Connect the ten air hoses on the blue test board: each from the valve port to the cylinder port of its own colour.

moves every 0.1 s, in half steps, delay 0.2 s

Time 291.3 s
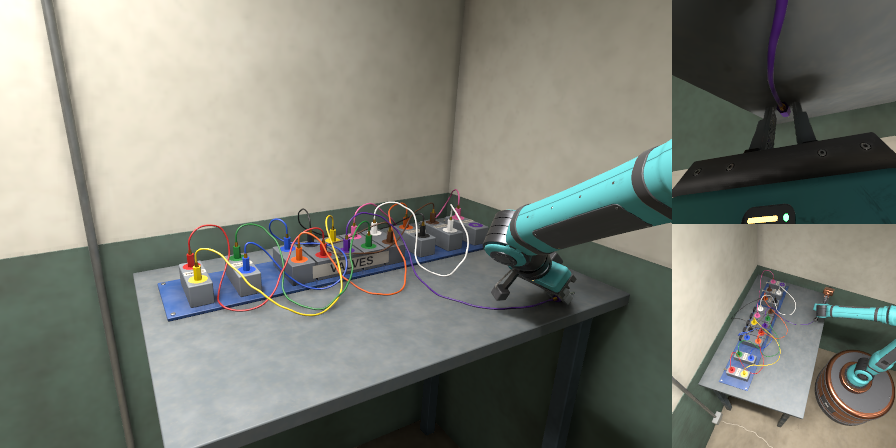C519 R617612459565568534454500589021

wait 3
R497490497500502502500
R495480495497504507500
R488458494495512513500
R483442496492518518500
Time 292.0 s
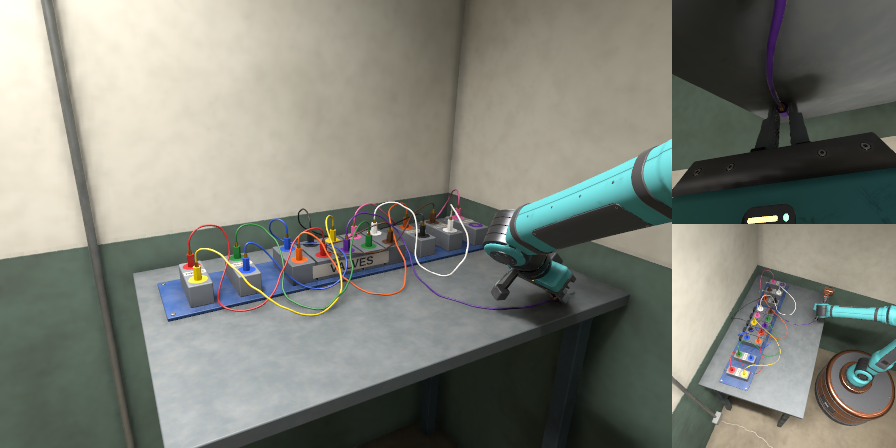C519 R617611459565569533454500589014

R479428507489526525500
R478428521488528529500
R481432541489530533500
R482440555491532535500
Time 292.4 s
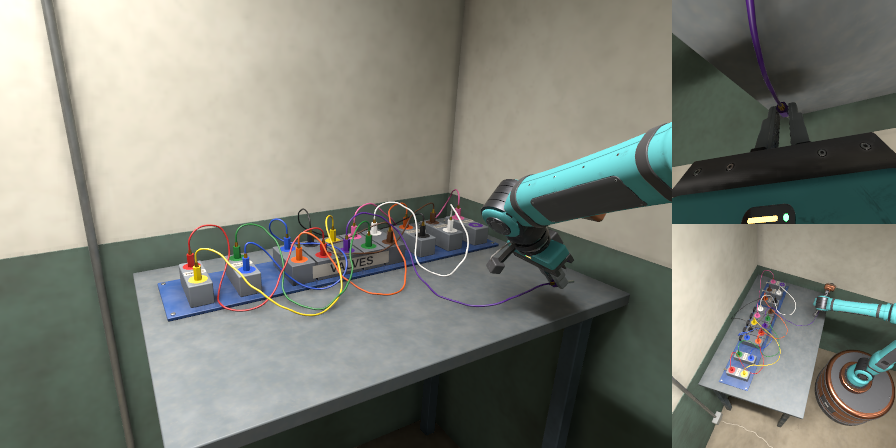C519 R614602459559577523465500594014

R484446565491532535500
R483450569494532536500
R483450571496532536500
R483450571498532535500
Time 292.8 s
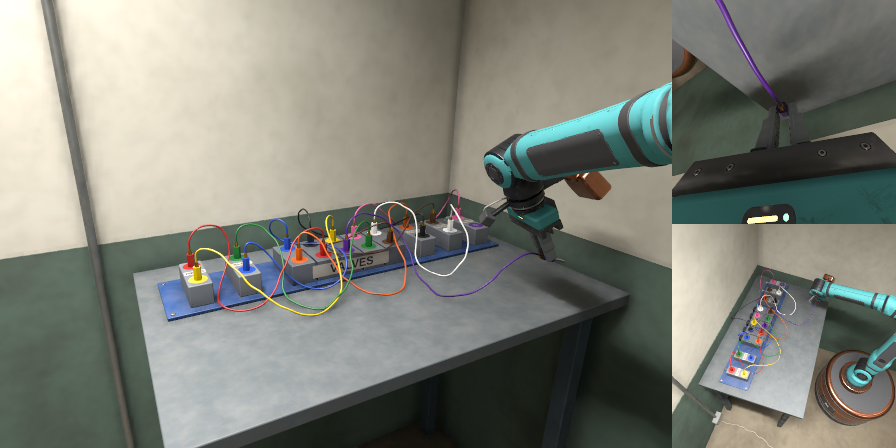C519 R611592469545589508483500599014

R485450571500532535500
R485452571502532536500
R483456571504532536500
R483458569504532536500
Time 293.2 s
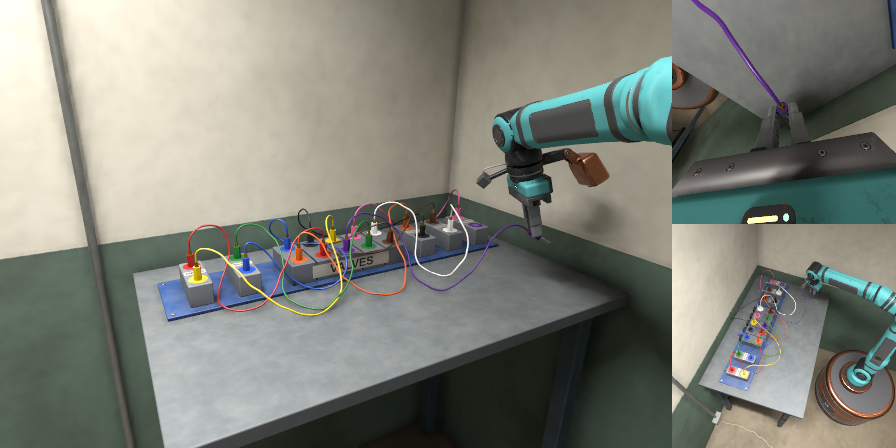C519 R608583482525597500502500600014

R483460569506532536500
R483462569508532537500
R483464569510532537500
R483464569512532534500
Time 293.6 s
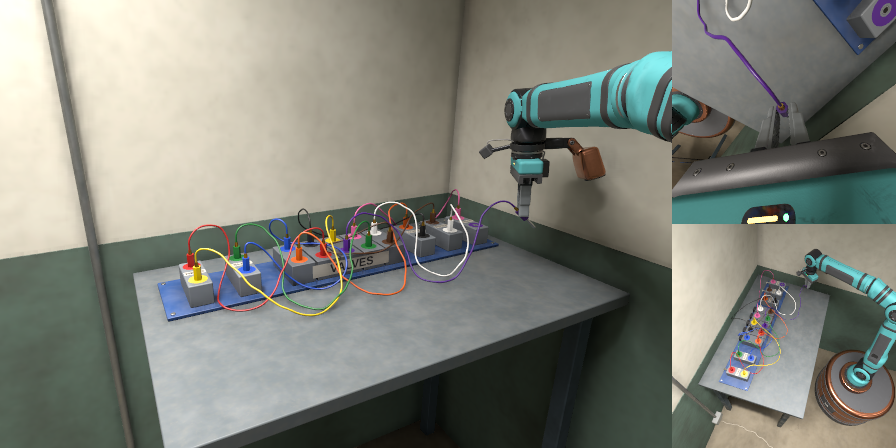C519 R605576494504600499522500598014

R483468569514532534500
R482468568516532533500
R482472568518532533500
R480472568520532532500
